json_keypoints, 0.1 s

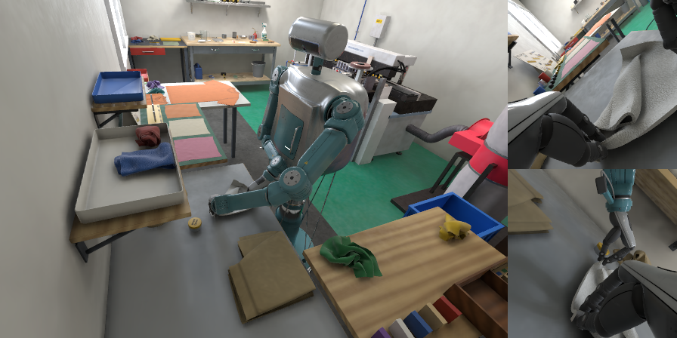R 293 73 37, 15 0 -99, 99 6 15, 0, tips 15 35 125, 21 50 125, 7 49 126. L 480 86 37, 2 -14 -99, -9 99 -14, 0, tips 15 -36 126, 22 -50 126, 2 -49 125. Base. Camera 667 834 860, -35 -73 -59, -92 38 7
{"right": {"points": [275.4, 72.1, 155.7, 283.5, 72.1, 35.5, 303.2, 73.3, 38.5], "thumb": [14.7, 34.8, 125.5], "index": [20.7, 49.6, 125.4], "middle": [7.1, 49.4, 125.8]}, "left": {"points": [477.8, 102.5, 155.4, 478.8, 95.5, 35.2, 480.6, 75.8, 38.0], "thumb": [15.1, -36.2, 125.5], "index": [21.6, -49.9, 125.6], "middle": [2.0, -48.6, 124.5]}, "base": [0.0, 0.0, 0.000]}

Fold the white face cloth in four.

{"right": {"points": [278.4, 63.1, 169.6, 285.0, 63.8, 49.4, 304.7, 66.1, 52.2], "thumb": [19.3, 72.1, 107.7], "index": [18.8, 26.9, 113.7], "middle": [4.8, 37.3, 119.1]}, "left": {"points": [478.0, 103.4, 169.7, 478.5, 97.2, 49.4, 481.3, 77.6, 52.1], "thumb": [19.0, -73.5, 107.8], "index": [18.1, -26.5, 113.4], "middle": [4.6, -39.1, 119.0]}, "base": [0.1, 0.0, 0.000]}
